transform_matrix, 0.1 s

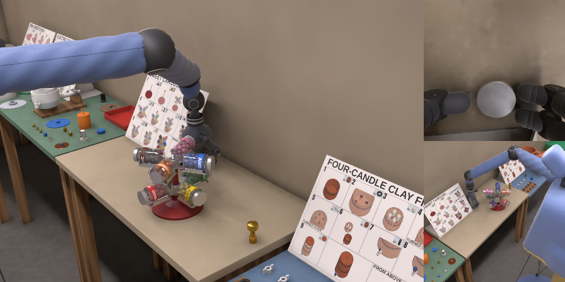R 904 -105 10, 0 0 -100, -99 12 0, 49, tips 0 -37 159, 15 35 161, -15 35 160. Base. Camera -6 -1582 899, 50 76 -41, 82 -57 -5
matrix: -0.122 -0.993 0.001 0.904 -0.993 0.122 -0.005 -0.105 0.005 -0.001 -1.000 0.010; gripper: 0.049; thumb: 0.000 -0.037 0.159; index: 0.015 0.035 0.161; middle: -0.015 0.035 0.160
base: 0.000 0.000 0.000

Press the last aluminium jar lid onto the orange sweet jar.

matrix: -0.122 -0.993 0.006 0.904 -0.993 0.122 -0.003 -0.105 0.003 -0.006 -1.000 0.008
